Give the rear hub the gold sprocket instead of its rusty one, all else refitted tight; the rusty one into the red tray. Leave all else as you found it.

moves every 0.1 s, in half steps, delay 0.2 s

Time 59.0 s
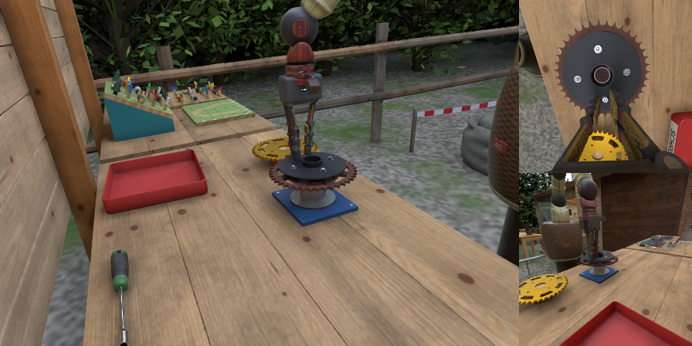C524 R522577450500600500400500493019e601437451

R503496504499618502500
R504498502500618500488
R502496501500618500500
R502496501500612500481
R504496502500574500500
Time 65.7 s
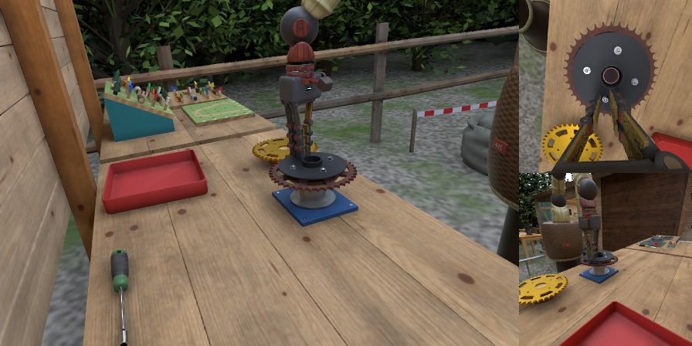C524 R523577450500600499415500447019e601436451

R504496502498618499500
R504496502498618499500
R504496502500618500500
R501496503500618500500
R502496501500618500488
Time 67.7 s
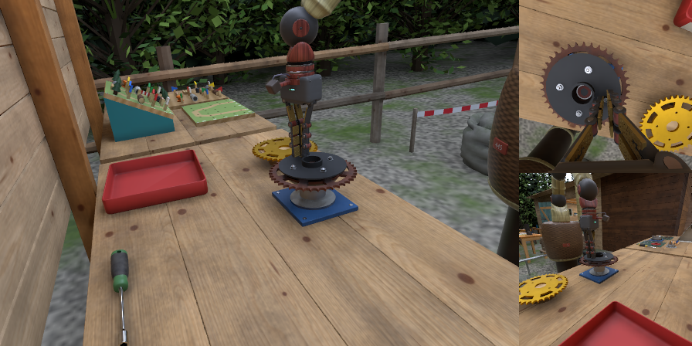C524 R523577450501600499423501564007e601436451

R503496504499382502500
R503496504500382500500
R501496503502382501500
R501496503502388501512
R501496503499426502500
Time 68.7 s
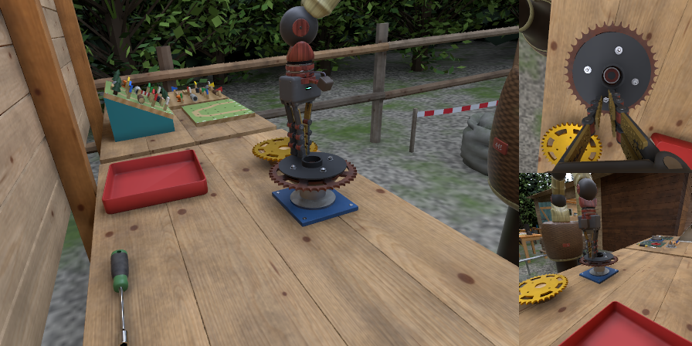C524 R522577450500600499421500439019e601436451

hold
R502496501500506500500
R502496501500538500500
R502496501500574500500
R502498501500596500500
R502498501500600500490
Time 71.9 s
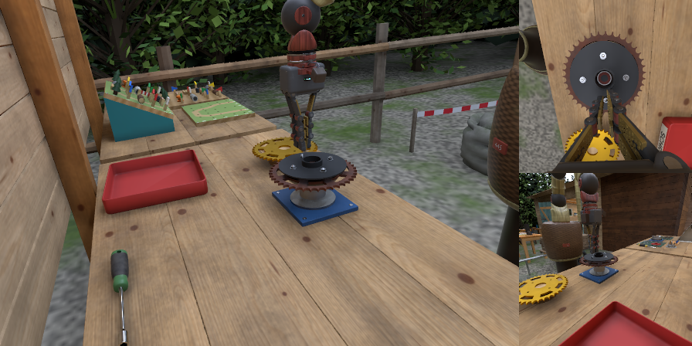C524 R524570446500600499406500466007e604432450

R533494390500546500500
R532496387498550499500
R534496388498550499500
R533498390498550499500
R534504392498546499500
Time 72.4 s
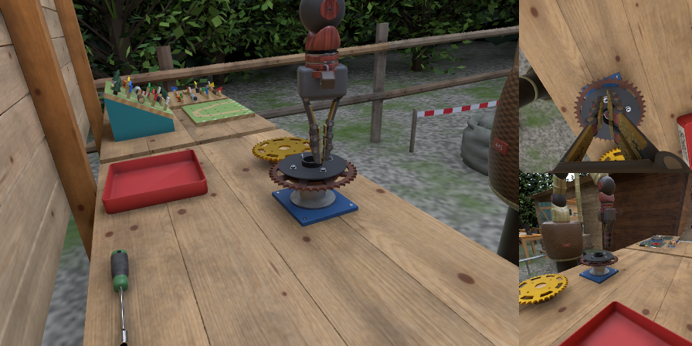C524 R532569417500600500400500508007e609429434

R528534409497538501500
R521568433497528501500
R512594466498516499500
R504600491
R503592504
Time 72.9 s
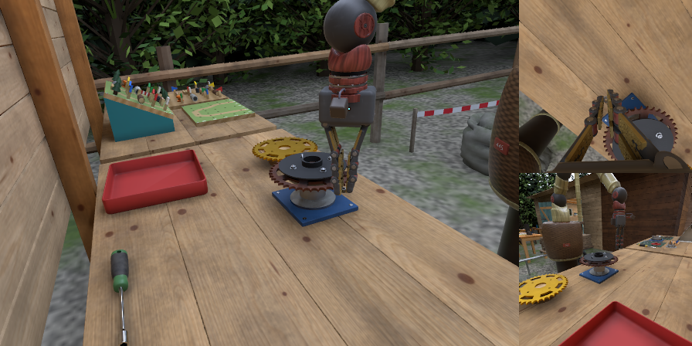C524 R537581397500600500407500537007e607436422

R503580504
R504564502
R504552502499500502500
R501538503
R501526503
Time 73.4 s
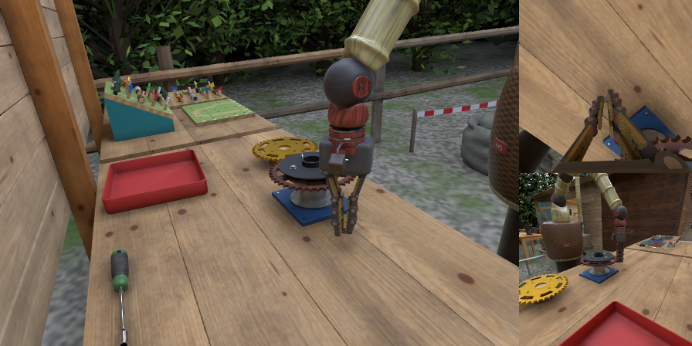C524 R537601396501600499407501537007e601450420

R503512504
hold
hold
R504500502500500500515
hold
hold
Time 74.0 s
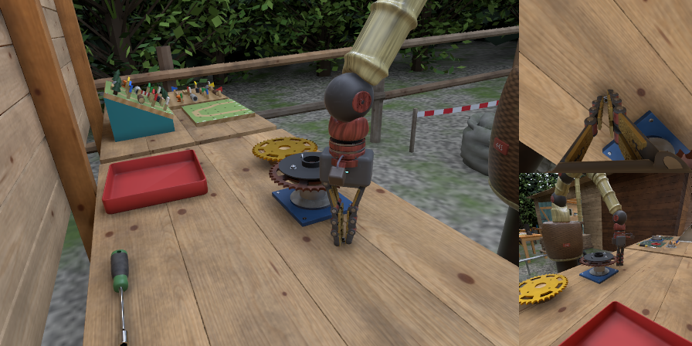C524 R537604397500600499407500537007e600452419

hold
hold
hold
hold
hold
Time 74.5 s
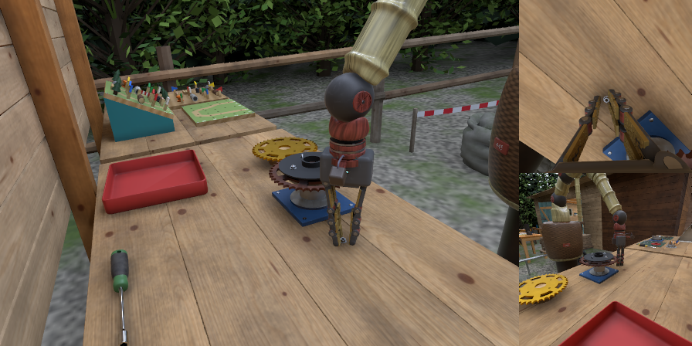C524 R537604396500600499407500537021e600452419

hold
hold
R503482504500500500496
R503460504
R501434503499500502497
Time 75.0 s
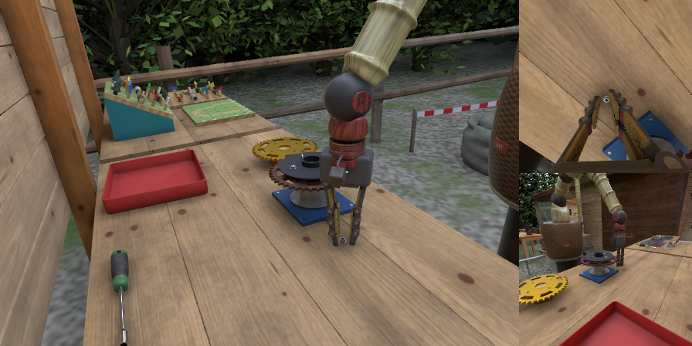C524 R538604397501600499407501537022e600452419

R504416502
R505402503
R503394504501502498500
R497392512501506498500
R489398523501512498500
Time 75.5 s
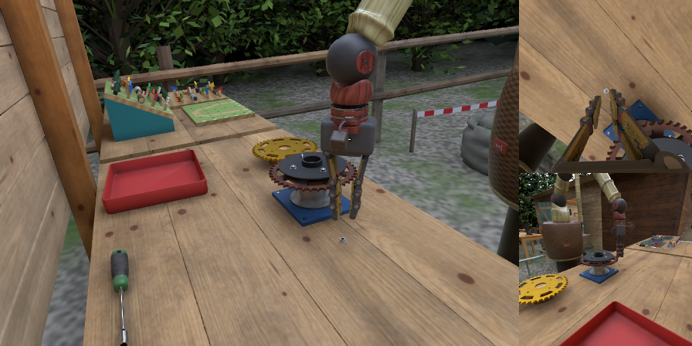C524 R538584397499600499407500538019e607437422

R471426550500530500500
R458462578501546498500
R449490596499558497500
R443496595498560499500
R449496591500558500500
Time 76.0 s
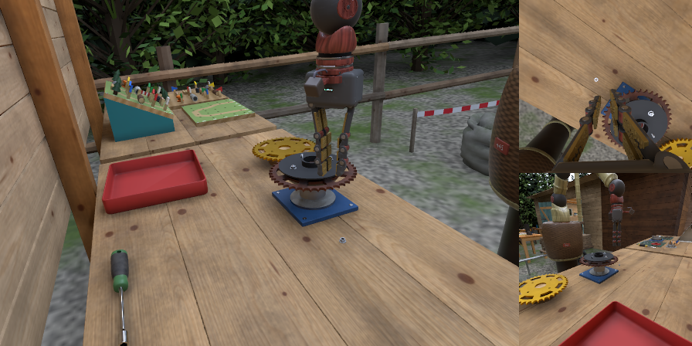C524 R530569410500600499422501562019e607431431

R456496583502552501500
R463496573502546501500
R468502562502538501500
R476512546500530500500
R484522532500520500500
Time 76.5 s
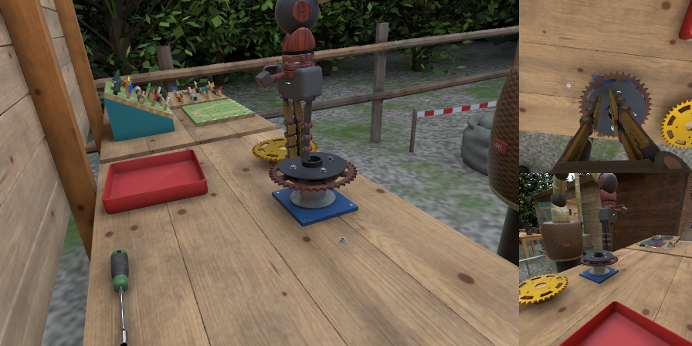C524 R518569429501600499456501590019e601435441

R492522516501510503500
R500520509
R504508502
R504502502500500500500
R502496501
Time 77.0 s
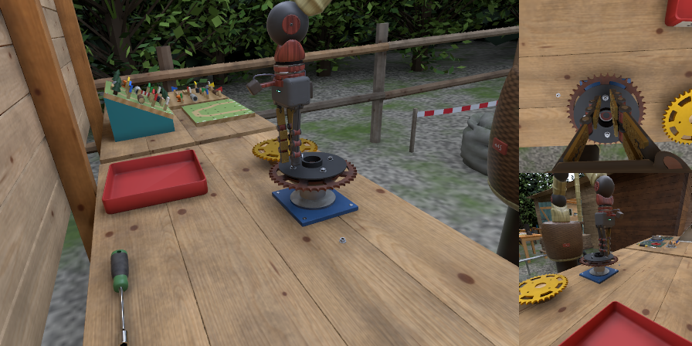C524 R516575434500600499464501593019e599440443

hold
hold
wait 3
R503502504
R503508504
R503512504
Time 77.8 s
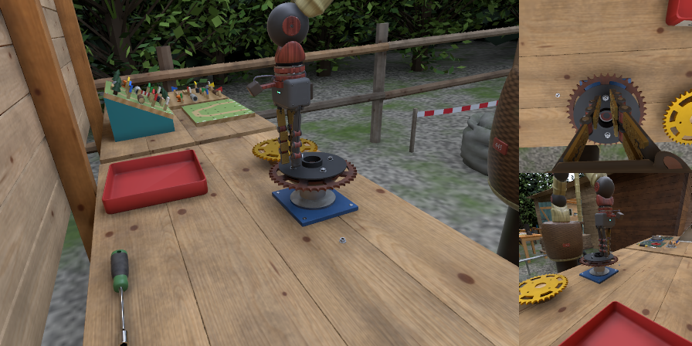C524 R515575434500600499464501593019e598440442

R504510502
R504504502
hold
R504496502500500500490
R504496502500500500481
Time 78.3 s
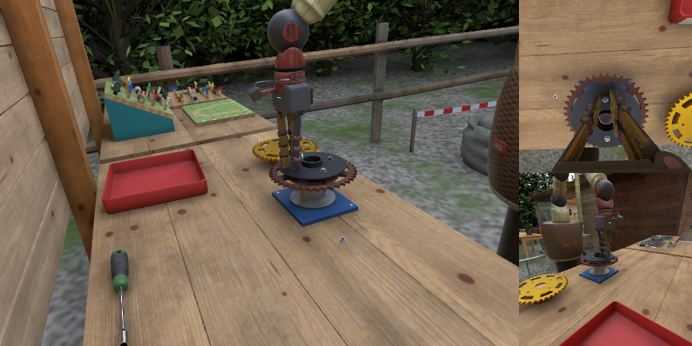C524 R516578434500600499464501593019e598442442

hold
hold
hold
hold
hold
hold
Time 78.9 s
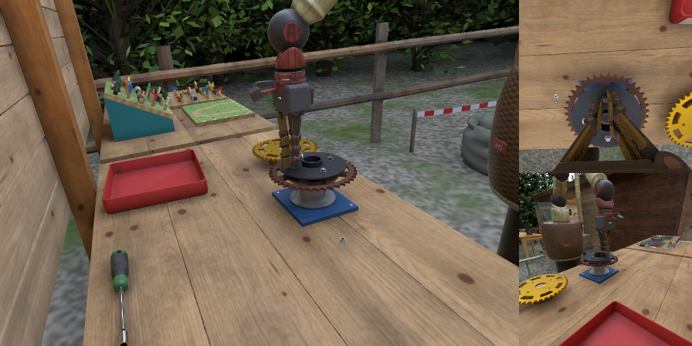C524 R516578433500600499464501593007e598442442

hold
hold
R503514504
R501530503500494500500
R501532503500460500500
R503534504500424500500
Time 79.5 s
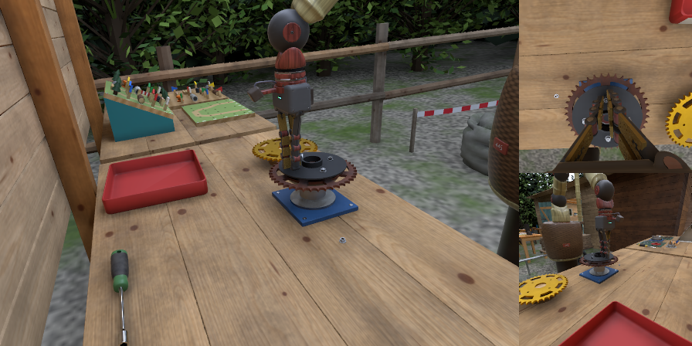C524 R516578433500600499463501593007e597442442

R503534504502402501500
R503532504502404501500
R503532504500436500500
R503532504500472500500
hold
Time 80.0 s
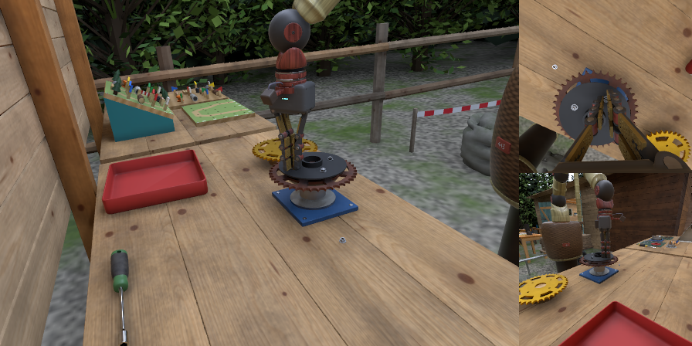C524 R516578433500600499414500551006e597444442

hold
R503514504500456500500
R503498504500414500500
R503496504500388500500
R503494504499386502500
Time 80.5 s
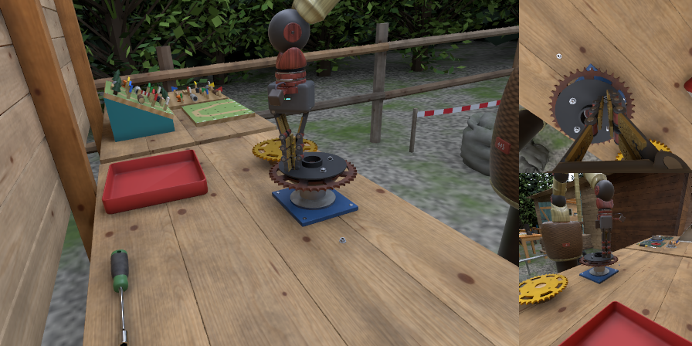C524 R516578434501600499403501523007e597443442

R503494504501386503500
R500494504501386503500
R500494504501384503500
R500494504499384502500
R501494503499386502500
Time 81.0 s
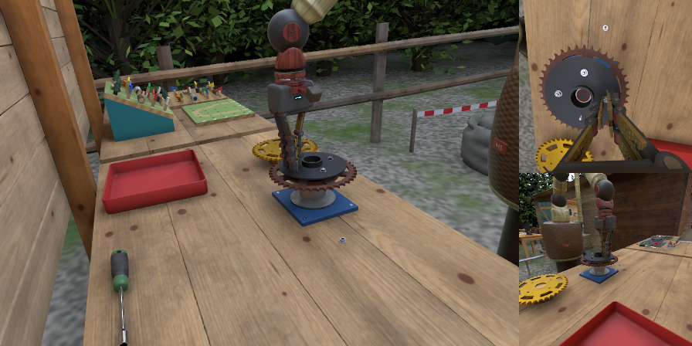C524 R516578434501600500426500432007e598442443

R501494503500386500500
R501494503502386501500
R501494503502386501500
R501494503501386503500
R501496503499394502512
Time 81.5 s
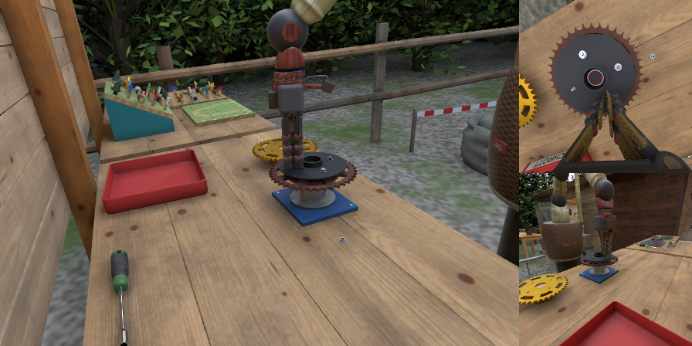C524 R515578434501600500516499401007e598442443

R502494501500430500500
hold
hold
hold
hold
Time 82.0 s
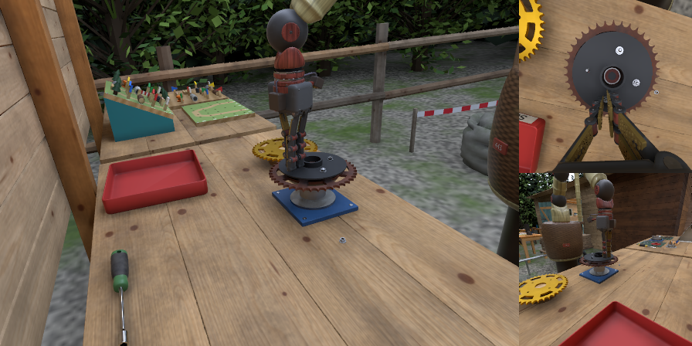C524 R515577434501600499562499421010e598442443

hold
hold
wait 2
R504496502499508502500
R504496502499548502500
R504496502500594500500
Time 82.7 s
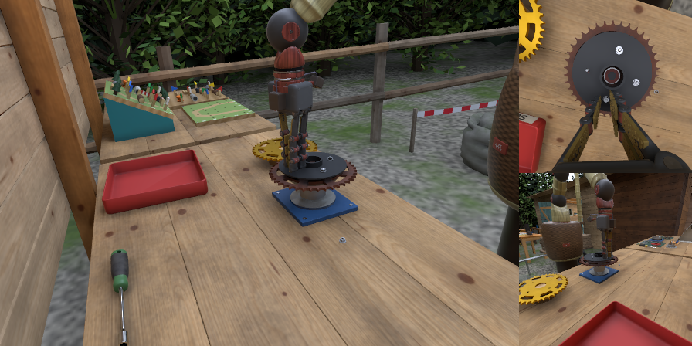C524 R515577434501600499561499421019e598441443

R504498502498622499500
R504498502498628499500
R504498502498630499500
R504496502500630500500
R502496501500630500500
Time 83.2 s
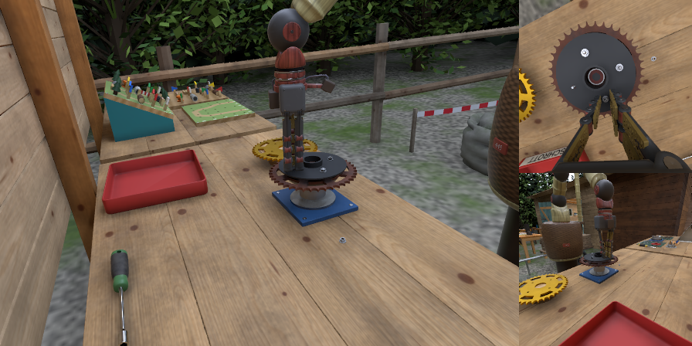C524 R515577434500600499480499402019e598441443

R502496501500628500500
R504496502498628499500
R503496504498628499500
R503496504500630500500
R502496501500630500488
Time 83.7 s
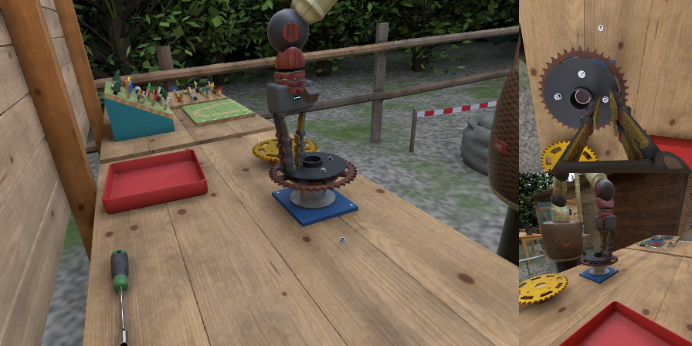C524 R516578434501600499403500475019e598442443

R503496499499628502500
R502496501499620502481
R503496504500580500500
hold
R504496502500506500500
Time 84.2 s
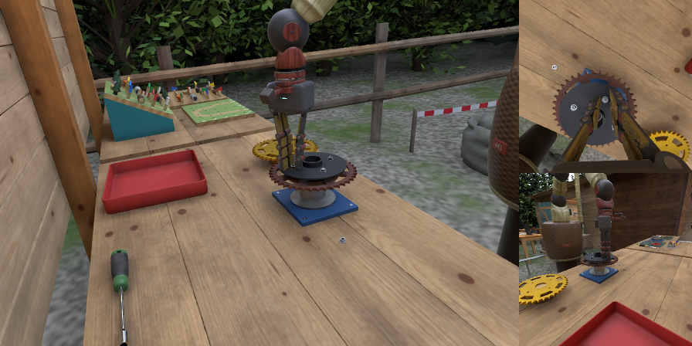C524 R515577434500600499431500573016e598441442

R501496503
hold
hold
hold
R503496504499450502500
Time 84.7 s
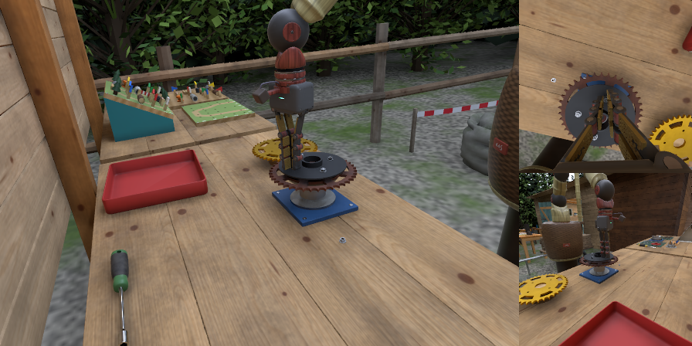C524 R516578433501600499437501577007e598442442

R503496504499400502500
R503496504502372501500
R503496504502370501500
R503496504502368501500
R503496504500370500500
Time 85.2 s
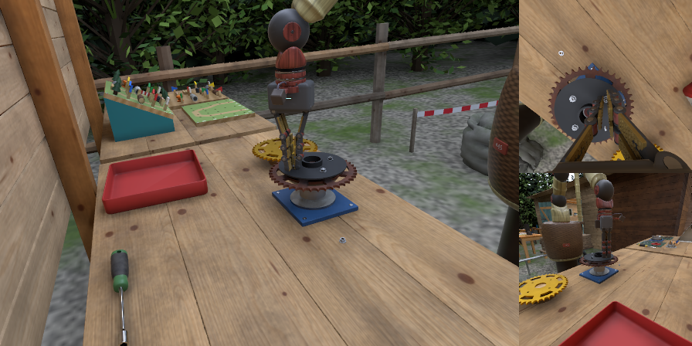C524 R516577434500600499401501513007e598441442

R500496504500370500500
R500496504500372500500
R501496503499372502500
R501496503501372503500
R501496503501370503500
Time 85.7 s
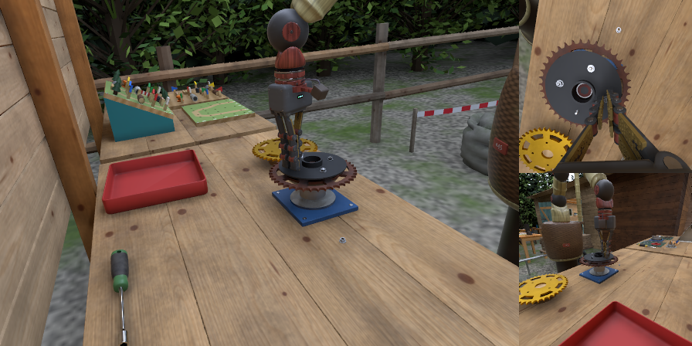C524 R516577434501600499445500417007e598442443

R501496503502370501500
R501496503500370500500
R501496503502380501512
R502496501502420501500
hold
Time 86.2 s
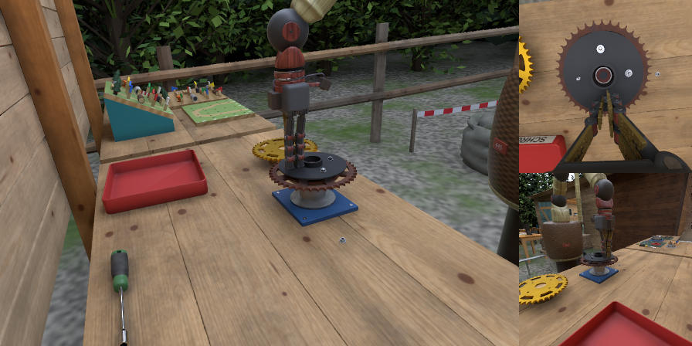C524 R515577434500600499549499413007e598442443

R504494502500494500500
hold
R504496502
hold
hold
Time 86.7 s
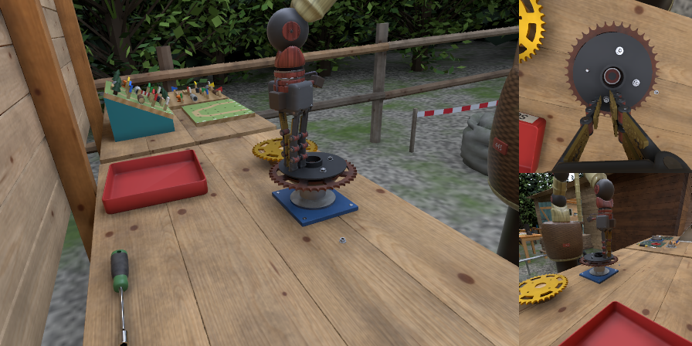C524 R515577434500600500562499421019e598441443

R502496501500508500500
R502496501500550500500
R502496501499594502500
R504496502497622501500
R504496502498628499500
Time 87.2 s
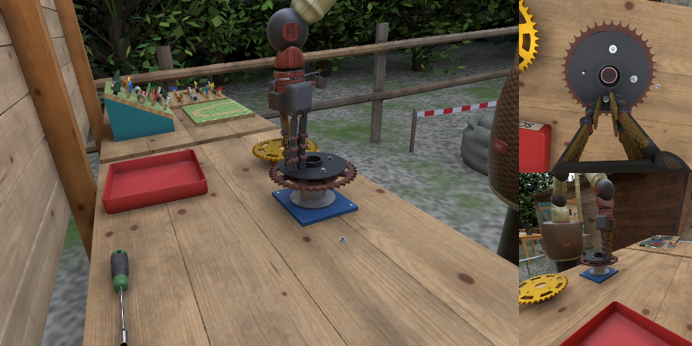C524 R515577434500600500534500406019e598441442

R504496502498630499500
R504498502500630500500
R504496502500628500500
R504496502498628499500
R502496501498630499500
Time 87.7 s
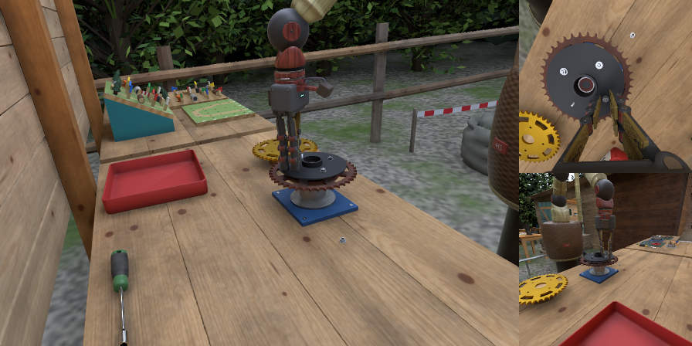C524 R516577434500600500431500428019e598441442

R501496503500630500500
R503496504500628500500
R504496502500628500488
R504496502500630500500
R502496501500622500481
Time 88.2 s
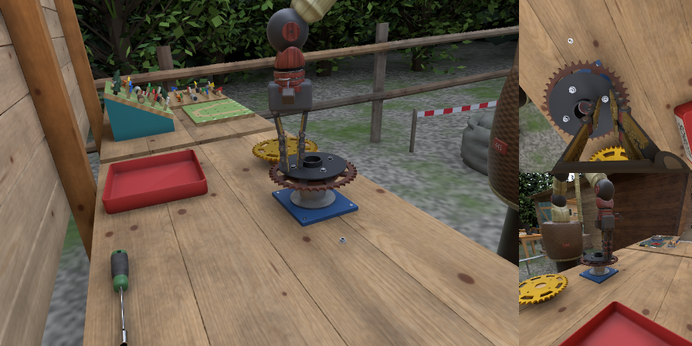C524 R515577434501600499404501530019e598441443

R502496501499580502500
hold
hold
R500496504500500500500
hold
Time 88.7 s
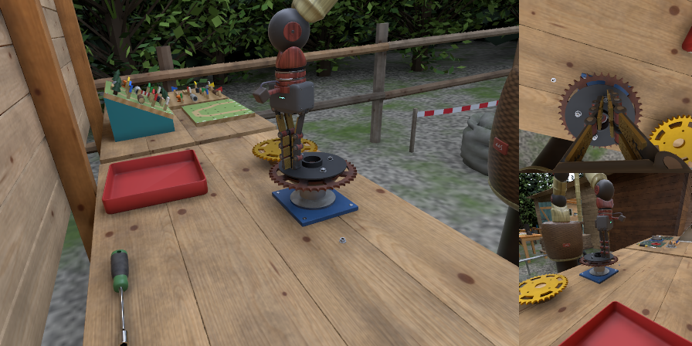C524 R516577433500600499436501577007e598441442

hold
hold
R501496503501450503500
R503496504501400503500
R503496504502372501500
R503496504500370500500
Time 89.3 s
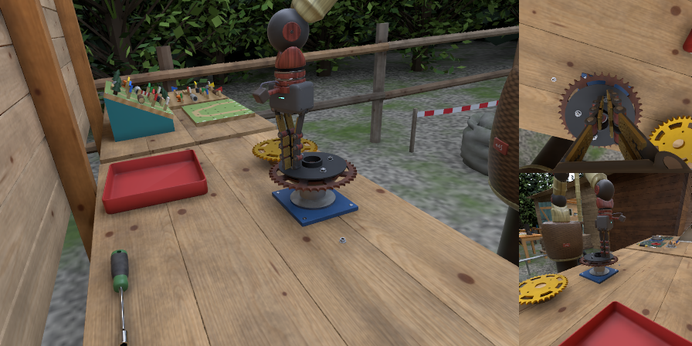C524 R516577433500600499423501563007e598441442

R503496504500368500500
R502496505500368500500
R500496504502368501500
R501496503501370503500
R501496503501370503500
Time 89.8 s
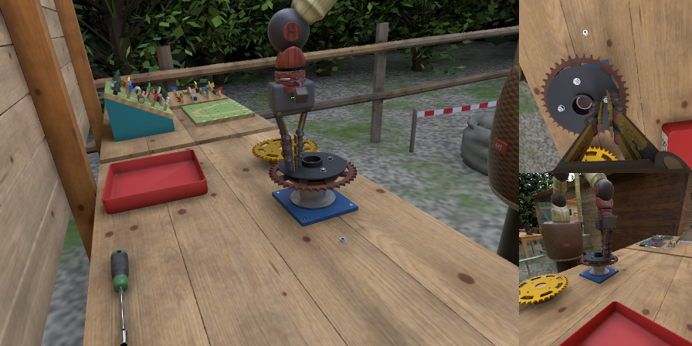C524 R516577434501600499405500469007e598441443

R501496503500370500500
R501496503500372500500
R501496503500372500500
R501496503501370503500
R501496503501378503512
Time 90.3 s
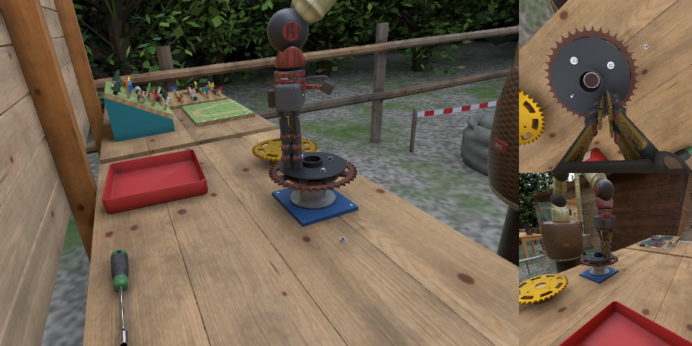C524 R515577434501600499497499400007e598441443

R502496501502420501500
R502496501500466500500
hold
hold
R504496502
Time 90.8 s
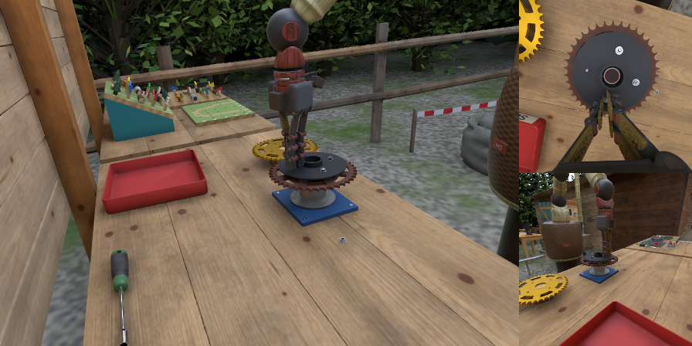C524 R515577434500600499562499422010e598441443

hold
hold
R504496502500508500500
R504496502500550500500
R504496500500596500500
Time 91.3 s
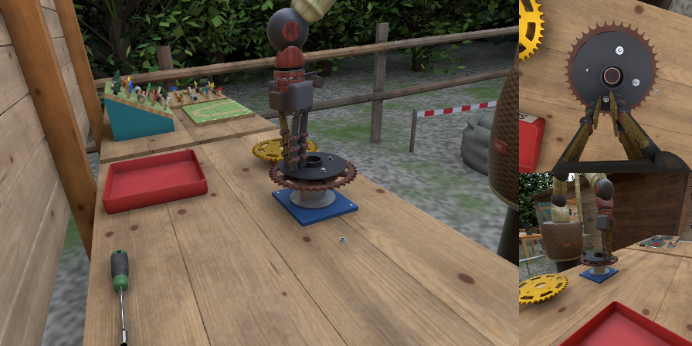C524 R515577434500600499562499421019e598441443

R504496500500624500500
R504496502500628500500
R501496503498628499500
R501498503498628499500
R504498502500630500500
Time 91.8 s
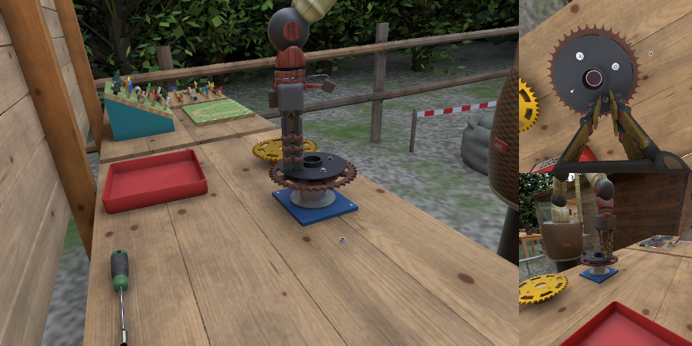C524 R515577434500600499469500405019e598441442

R504496502500630500500
R502494501499630502500
R502496501499628502500
R504496502498628499500
R504496502498628499488
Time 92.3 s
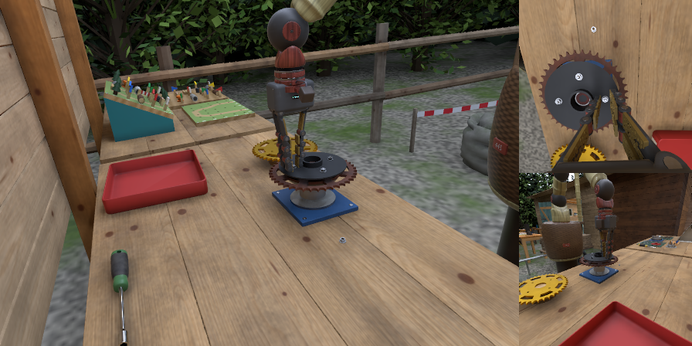C524 R515577434500600500401500486019e598441442

R503496504498630499500
R504496502500622500481
R504496502500580500500
R502496501
R502496501500506500500
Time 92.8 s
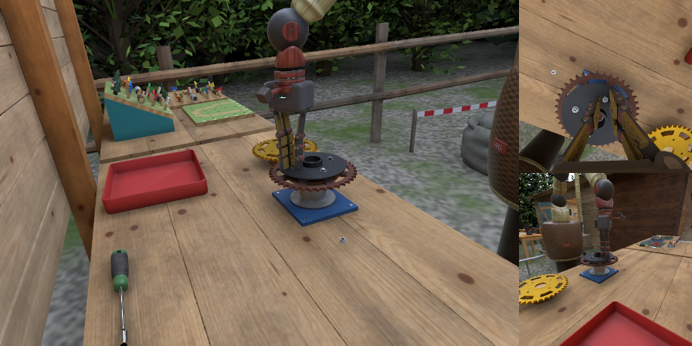C524 R516577434500600499434501575012e598441443

hold
hold
hold
hold
R501496503499450502500
R503496504501400503500
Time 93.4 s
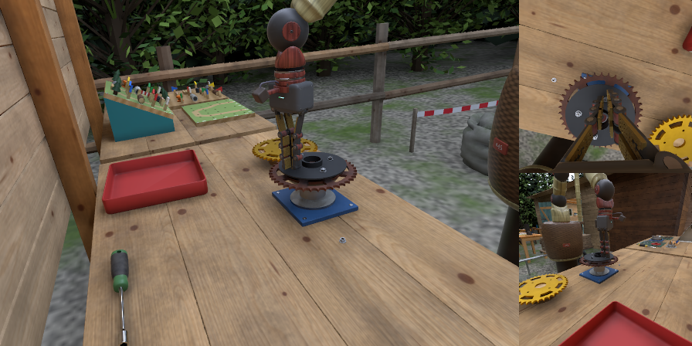C524 R516577433501600499437501577007e598441442

R503496504501372503500
R503496504502370501500
R501496503500370500500
R501496503500370500500
R501496503500370500500
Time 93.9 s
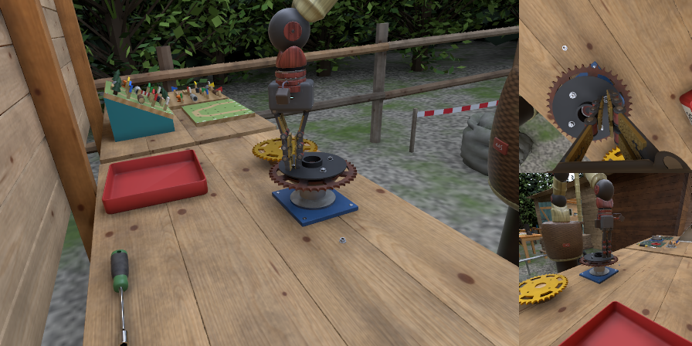C524 R516577434500600499400500502007e598441442

R501496503501370503500
R501496503501370503500
R501496503500370500500
R501496503500372500500
R501496503500372500500
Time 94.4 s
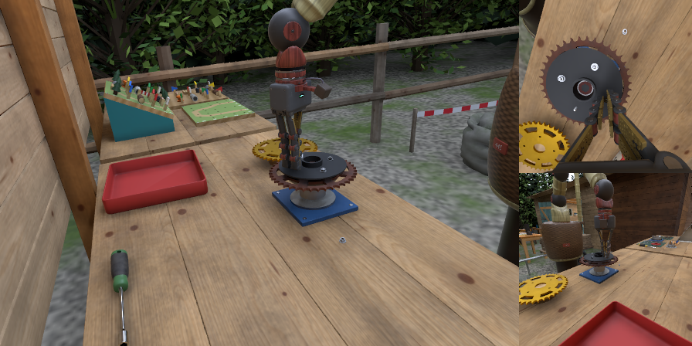C524 R516577434500600499455499411007e598441443

R501496503501370503500
R502496501501378503512
R502496501502420501500
R502496501500466500500
hold
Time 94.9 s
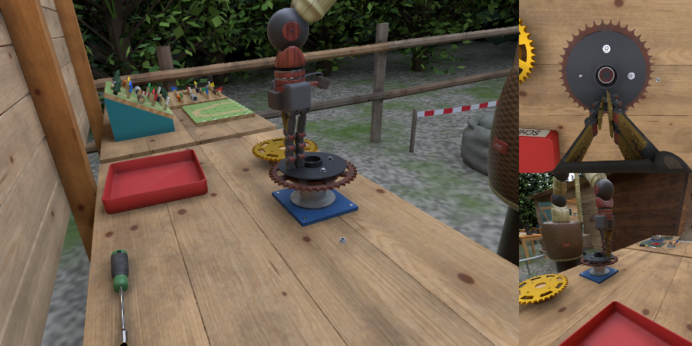C524 R515577434500600499557499418007e598441443

hold
hold
hold
hold
R504496502500510500500
R504496502500550500500
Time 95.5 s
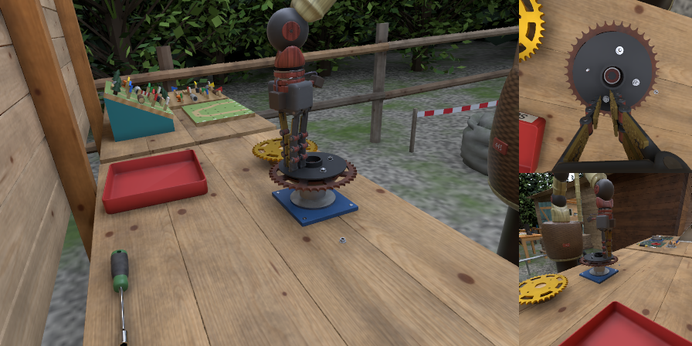C524 R515577434500600499562499422019e598441443

R504496500500596500500
R502496501500622500500
R502496501498628499500
R504496502498628499500
R504496502500630500500
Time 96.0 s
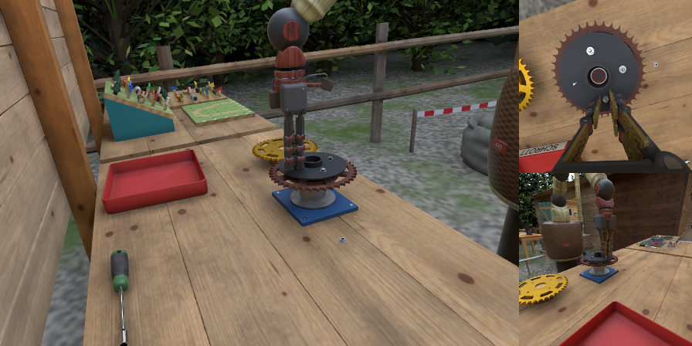C524 R515577434500600499491499400019e598441442

R504496502500630500500
R502496501500630500500
R503496504499628502500
R501496503499628502500
R504496502498628499500
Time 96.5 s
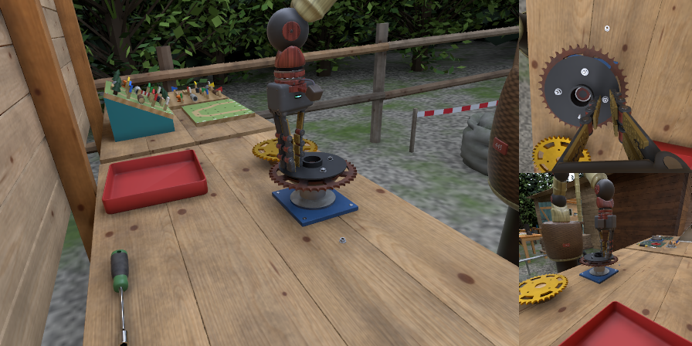C524 R515577434500600500407500464019e598441442

R504496502498630499488
R504496502500630500500
R502496501500620500481
R502496501500578500500
R504496502500534500500
